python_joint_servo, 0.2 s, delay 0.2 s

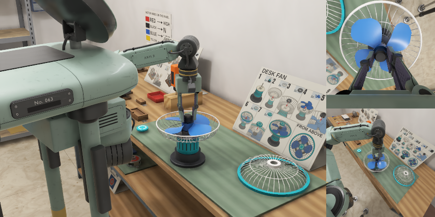R joints -73 107 63 118 -119 -104 -109, 587 56 190, 0 0 -100, -82 57 0, 32. Torso joints 591. Base. Camera -253 -829 704, 59 72 -37, 77 -64 -2
arm.servo_j([-1.269, 1.872, 1.095, 2.065, -2.075, -1.820, -1.899])
arm.gripper.move(0.032)
torso.move(0.591)
base.move(0.000, 0.000, 0.000)

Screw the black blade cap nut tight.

arm.servo_j([-1.264, 1.862, 1.095, 2.061, -2.071, -1.822, -1.046])
arm.gripper.move(0.020)
